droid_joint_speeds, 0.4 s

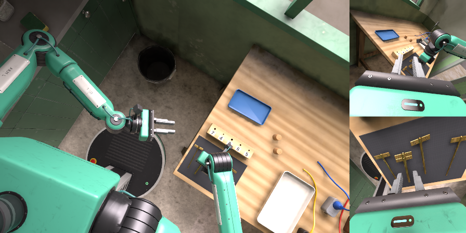R joints -42 60 13 129 -120 90 41, 241 -433 46, -21 5 -98, -23 -97 0, 28. L joints 62 9 -106 120 -14 -44 -80, 338 -237 200, 28 -92 -28, -84 -38 38, 26. Torso joints 722. Camera 324 -252 1017, 7 2 -100, 37 -93 0

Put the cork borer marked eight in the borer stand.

[0.05, 0.00, -0.08, -0.04, 0.01, 0.01, 0.02, 0.74, 0.00, 0.00, 0.00, 0.00, 0.00, 0.00, 0.00, 0.76, 0.000]
